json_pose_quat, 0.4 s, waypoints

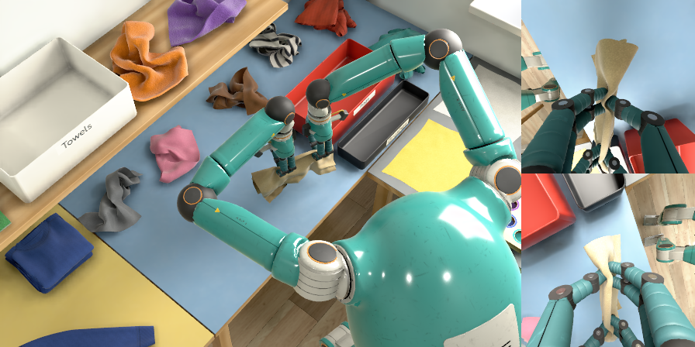R 477 8 136, 0 0 -100, -100 0 0, 0, tips 0 -8 143, 12 6 145, -12 6 145. L 481 118 133, 1 0 -100, 100 1 1, 0, tips 0 5 144, 12 -8 146, -12 -7 145. Base. Camera -452 600 1614, 52 -23 -82, -46 -89 -4
{"right": {"position": [0.477, 0.008, 0.136], "rotation": [0.001, -0.707, 0.707, 0.001], "gripper": 0.000, "thumb": [0.000, -0.008, 0.143], "index": [0.012, 0.006, 0.145], "middle": [-0.012, 0.006, 0.145]}, "left": {"position": [0.481, 0.118, 0.133], "rotation": [0.003, 0.705, 0.709, 0.002], "gripper": 0.000, "thumb": [0.000, 0.005, 0.144], "index": [0.012, -0.008, 0.146], "middle": [-0.012, -0.007, 0.145]}, "base": [0.000, 0.000, 0.000]}

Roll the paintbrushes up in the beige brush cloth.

{"right": {"rotation": [0.002, -0.707, 0.707, 0.001], "thumb": [0.000, 0.000, 0.139], "index": [0.012, 0.000, 0.142], "middle": [-0.012, 0.000, 0.142]}, "left": {"position": [0.481, 0.118, 0.134], "rotation": [0.004, 0.704, 0.710, 0.002], "thumb": [0.000, -0.003, 0.139], "index": [0.012, 0.000, 0.143], "middle": [-0.012, -0.001, 0.142]}, "base": [0.000, 0.000, 0.223]}
